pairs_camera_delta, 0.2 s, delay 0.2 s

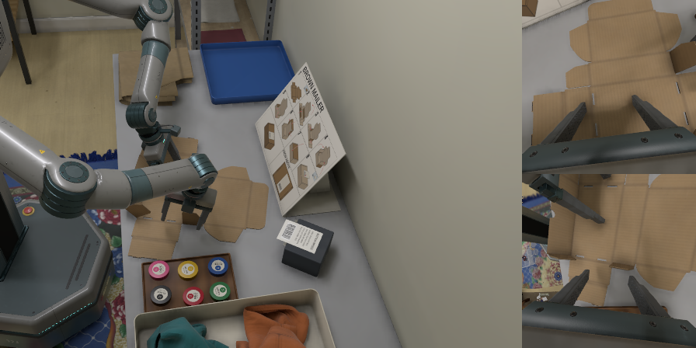R -227 133 1542, -29 54 79, 95 26 17, 92. L -272 6 1709, 27 66 70, -8 74 -67, 108. Base. Camera 2092, 9 -67 -74

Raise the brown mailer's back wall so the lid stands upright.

R: position x=-7 y=-22 z=+17 rotation rx=+0.0 ry=-1.9 rz=+1.7 grip=+35 | L: position x=-2 y=+10 z=+13 rotation rx=-0.2 ry=+0.3 rz=+1.1 grip=+1 | base forward=+0 left=+0 turn_left=+0.0
